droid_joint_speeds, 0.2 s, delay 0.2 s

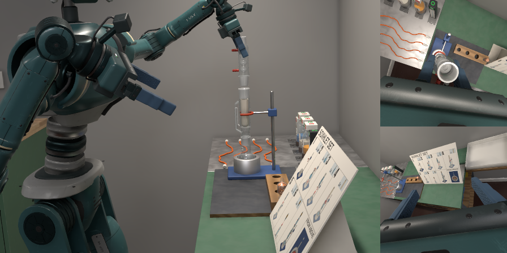R joints -14 53 64 125 -76 91 1, 339 -400 447, 70 48 -53, 40 -88 -27, 110. L joints 77 82 -45 97 -98 100 24, 440 507 448, 38 9 -92, 22 -98 0, 35. Torso joints 488. Base. Camera 546 -1320 580, -16 97 -20, 99 15 -6

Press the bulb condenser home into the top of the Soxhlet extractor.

[0.00, 0.00, 0.00, 0.00, 0.00, 0.00, 0.00, 0.00, -0.18, 0.13, -0.08, 0.11, 0.04, -0.26, 0.04, 1.00, 0.000, 0.000, 0.000, 0.00]
